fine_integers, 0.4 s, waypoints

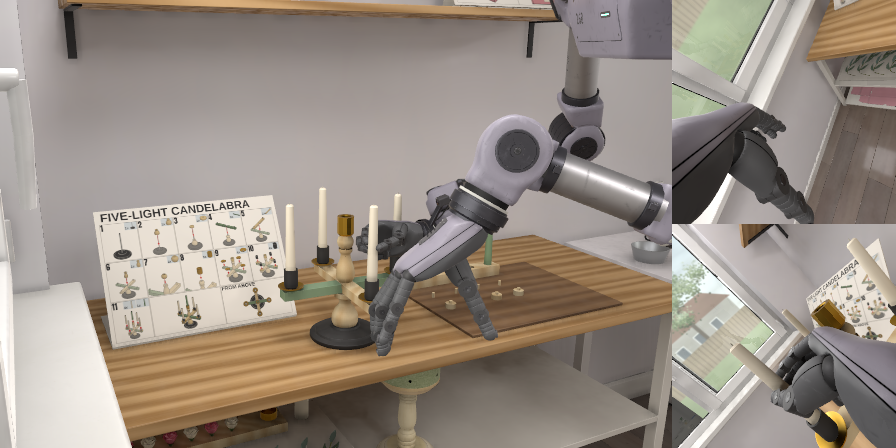R 396 -224 242, 35 93 -9, 94 -34 7, 12, tips 14 32 124, 22 59 125, 5 58 125, -12 43 56, -28 40 51. L 317 326 304, -15 17 -97, -99 4 16, 96, tips 15 12 123, 26 -105 124, 5 -106 125, -16 -106 122, -40 -102 103. Base. Camera 384 1024 618, 7 -96 -26, -100 -7 0
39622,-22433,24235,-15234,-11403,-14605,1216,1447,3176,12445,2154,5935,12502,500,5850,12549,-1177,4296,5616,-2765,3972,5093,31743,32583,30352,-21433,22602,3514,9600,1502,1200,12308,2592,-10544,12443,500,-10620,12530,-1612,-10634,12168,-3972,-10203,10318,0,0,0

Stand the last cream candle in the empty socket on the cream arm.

39622,-22433,23035,-15265,-11434,-14569,39,1856,6387,11043,2054,4337,11820,500,4052,11557,-1166,4299,5649,-2743,3985,5176,31722,32581,30335,-21433,22604,3513,9600,1500,1196,12309,2592,-10541,12444,500,-10617,12530,-1612,-10633,12168,-3972,-10201,10319,-12,-11,0
